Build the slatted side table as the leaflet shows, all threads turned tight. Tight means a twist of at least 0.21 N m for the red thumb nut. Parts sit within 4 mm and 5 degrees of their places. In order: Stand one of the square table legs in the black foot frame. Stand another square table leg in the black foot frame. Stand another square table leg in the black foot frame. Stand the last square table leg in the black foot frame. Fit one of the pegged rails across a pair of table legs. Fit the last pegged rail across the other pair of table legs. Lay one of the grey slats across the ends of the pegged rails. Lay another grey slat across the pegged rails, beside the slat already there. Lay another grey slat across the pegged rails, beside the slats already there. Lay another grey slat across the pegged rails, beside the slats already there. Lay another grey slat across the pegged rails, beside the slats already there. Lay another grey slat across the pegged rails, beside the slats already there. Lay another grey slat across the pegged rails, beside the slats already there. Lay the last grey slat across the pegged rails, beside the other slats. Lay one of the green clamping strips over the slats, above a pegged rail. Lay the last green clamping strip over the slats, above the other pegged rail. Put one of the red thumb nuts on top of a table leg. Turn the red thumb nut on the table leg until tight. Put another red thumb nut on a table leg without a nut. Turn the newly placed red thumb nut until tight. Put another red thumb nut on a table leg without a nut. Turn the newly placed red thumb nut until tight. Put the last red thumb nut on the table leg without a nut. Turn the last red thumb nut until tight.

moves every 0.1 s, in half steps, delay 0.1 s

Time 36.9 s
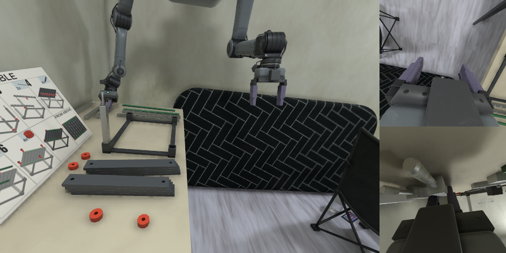C524 R389593481504562421600500505030e402472533 L578540409511597480401510495094e565491510

hold
R496500498
R496502498
hold
hold
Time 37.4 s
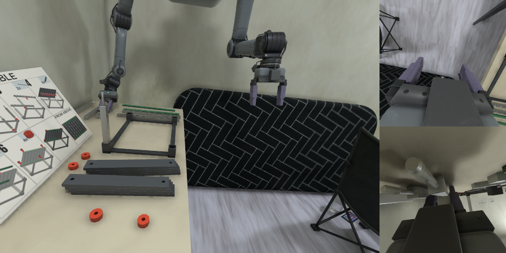C524 R389593481504562421600500505033e402472533 L578540409511597480401510495094e565491510

R498502498500500500467
hold
hold
hold
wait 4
R502494500
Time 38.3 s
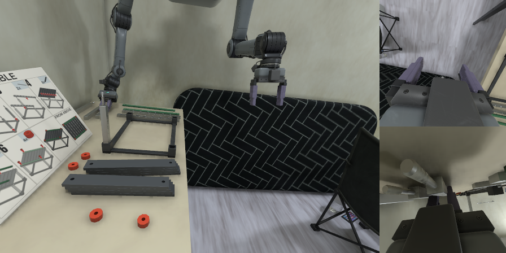C524 R388593481504562421600500505024e402472532 L578540409511597480401510495094e565491510

R502484498
R500478500
R498476502
R500484500
hold
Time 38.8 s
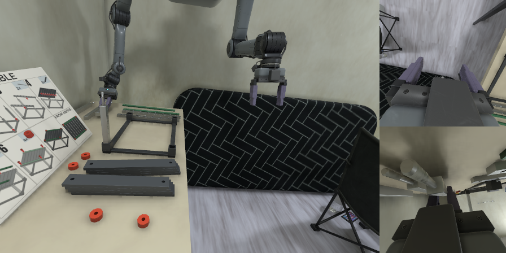C524 R388589481504562421600500505024e399468536 L578540409511597480401510495094e565491510

hold
hold
hold
R500494500
R504488498502502498500
R514484489504504494500
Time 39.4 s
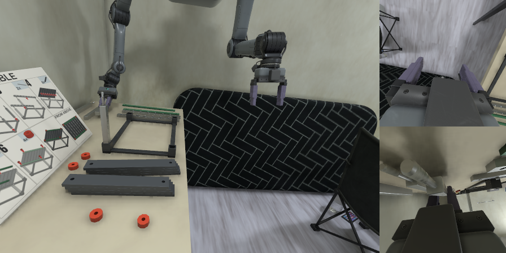C524 R388588481504562422600500505024e398467537 L578540409511597480401510495094e565491510

R527482477507504486500
R546478460511506477500
R560476447515510469500
R571480437519514465500
R579482432522516463500
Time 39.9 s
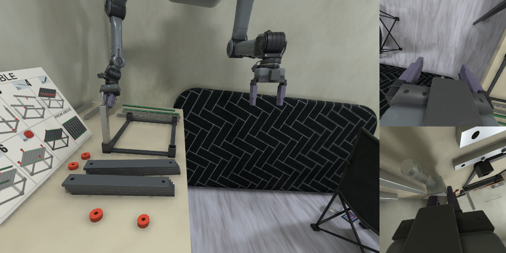C524 R400582471511568428598480496024e391460539 L578540409511597480401510495094e565491510

R583480430524518461500
R581480430524518463500e495510484
R581480432524518465500
R581480432526518465500
R579482432529518467500
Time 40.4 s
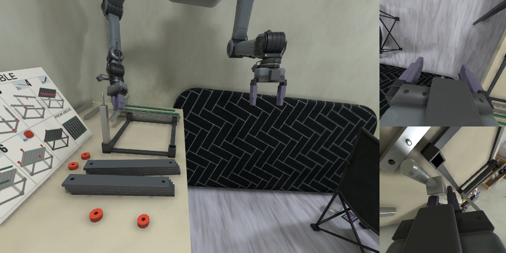C524 R423577452526577442583451471024e388461535 L578540409511597480401510495094e565490510

R579480430529520469500
R581480430531520469500
R581480432533520471500
R579478430533522473500e536554442
R581478432535522474500e545556436
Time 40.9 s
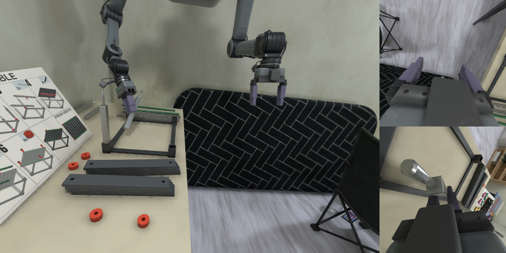C524 R445572433539582459558443442024e392472522 L578540409511597480401510495094e565490510

R581480432535522476500
R579478430537522476500
R579478432537522478500
R579478432539522480500
R581480434539522482500
